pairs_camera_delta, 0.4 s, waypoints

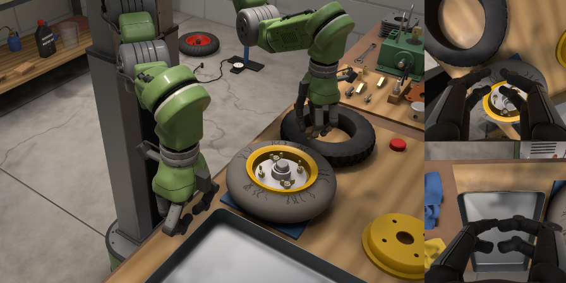R -48 139 782, 1 79 61, 58 -50 64, 0, tips 0 0 147, 18 11 108, -18 11 108, -18 -11 108. L 234 -29 1049, 1 79 62, 35 57 -74, 14, tips 19 15 147, 18 -15 147, -18 -15 147, -18 15 146. Base. Camera 1566, 0 -79 -61

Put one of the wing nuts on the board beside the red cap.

R: position x=+1 y=-1 z=+1 rotation rx=-0.2 ry=+0.0 rz=+0.1 thumb thumb_x=+0 thumb_y=+0 thumb_z=+0 index index_x=+0 index_y=+0 index_z=+0 middle middle_x=+0 middle_y=+0 middle_z=+1 ring ring_x=+0 ring_y=+0 ring_z=+0 | L: position x=-86 y=+18 z=-29 rotation rx=-0.2 ry=+8.5 rz=+7.1 grip=+1 thumb thumb_x=+0 thumb_y=+0 thumb_z=+0 index index_x=+0 index_y=+0 index_z=+0 middle middle_x=+0 middle_y=+0 middle_z=+0 ring ring_x=+0 ring_y=+0 ring_z=+0 | base forward=+0 left=+0 turn_left=+0.0
